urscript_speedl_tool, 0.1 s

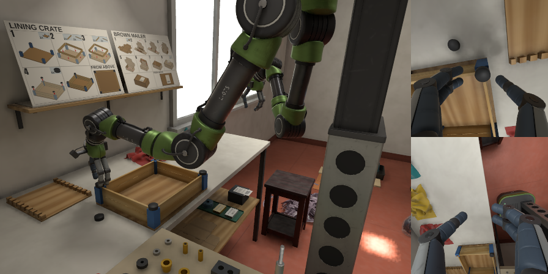R 246 264 1351, -7 100 5, 79 8 -61, 44, tips 0 -31 146, 12 30 146, -12 30 146. L -376 446 860, 4 100 -4, -68 5 74, 58, tips 0 38 145, 12 -37 147, -12 -37 147. Base. Camera 553, 1 31 95, 100 -2 0

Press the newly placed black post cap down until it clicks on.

speedl(in_tool([0.000, 0.000, 0.000, 0.00, 0.00, 0.00]), a=5) # right
rq_move(166) # right
set_thumb([0.000, 0.000, 0.000]) # right
set_index([0.000, 0.000, 0.000]) # right
set_middle([0.000, 0.000, 0.000]) # right
speedl(in_tool([0.005, -0.067, 0.000, -0.13, -0.05, 0.00]), a=5) # left
rq_move(137) # left
set_thumb([0.000, 0.000, 0.000]) # left
set_index([0.000, 0.000, 0.000]) # left
set_middle([0.000, 0.000, 0.000]) # left
set_base([0.000, 0.000, 0.00])
